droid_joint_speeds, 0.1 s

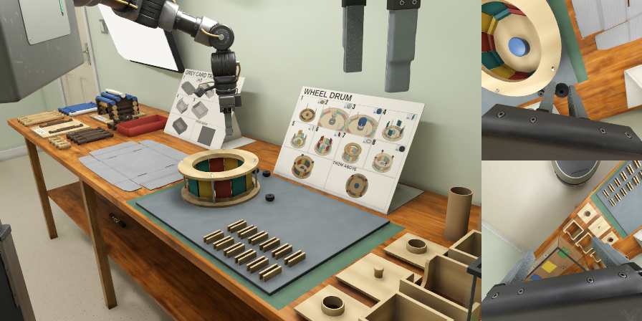R joints 124 32 -123 99 -72 26 153, 540 -284 471, 0 0 -100, 0 100 0, 110. L joints 58 67 -83 74 -65 -6 92, 433 596 157, 0 1 -100, 4 100 1, 24. Torso joints 904. Base. Camera 358 -732 552, 7 93 -35, 99 -10 -6

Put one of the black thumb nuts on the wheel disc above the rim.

[0.00, 0.00, 0.00, -0.01, 0.00, 0.00, -0.01, 0.00, -0.25, 0.03, 0.35, 0.23, -0.16, -0.18, 2.09, 1.00, 0.000, 0.000, 0.000, 0.00]
